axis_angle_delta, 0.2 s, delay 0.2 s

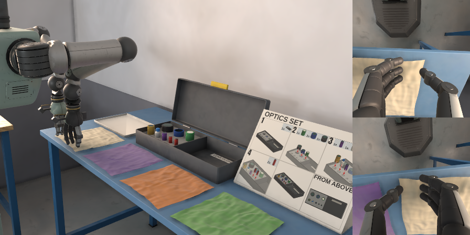R 306 -24 39, -1 0 -100, 8 100 0, 35, tips 0 -27 145, 23 26 147, 0 26 147, -23 26 147. L 325 160 40, -1 -1 -100, 9 100 -1, 36, tips 0 27 145, 23 -26 146, 0 -26 147, -23 -26 147. Base. Camera -426 -1441 647, 66 69 -30, 73 -69 2

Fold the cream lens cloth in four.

right position: 0.0 0.0 -0.6; rotation: 0.97 -0.25 -0.01 1.5; gripper: 3.6; thumb: 0.0 -0.1 0.0; index: 0.0 0.0 0.0; middle: 0.0 0.0 0.0; ring: 0.0 0.0 0.0
left position: -0.1 0.1 -0.8; rotation: -0.95 -0.10 0.30 1.5; gripper: 3.6; thumb: 0.0 -0.1 0.0; index: 0.0 0.0 0.0; middle: 0.0 0.0 0.0; ring: 0.0 0.1 0.0
base: 0.0 0.0 0.0
